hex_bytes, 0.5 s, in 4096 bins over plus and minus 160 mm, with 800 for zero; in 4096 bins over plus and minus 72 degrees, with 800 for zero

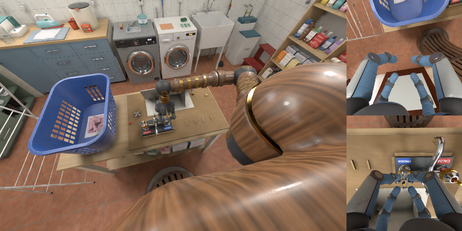R -50 712 430, 0 100 0, -85 0 53, 38, tips 0 -29 179, 29 0 179, 0 29 179, -29 0 179. L -587 351 17, 0 100 0, 67 0 74, 60, tips 0 40 178, 40 0 178, 0 -40 179, -40 0 178. Base. Head -28 58. Camera 1658, 0 85 52, 100 0 0

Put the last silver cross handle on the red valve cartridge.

8E59223997FC7FF783C7980080080080080080080080E7FD8008008007FC8047FD800800800B16800800800800800800800800800800800800800800800800800
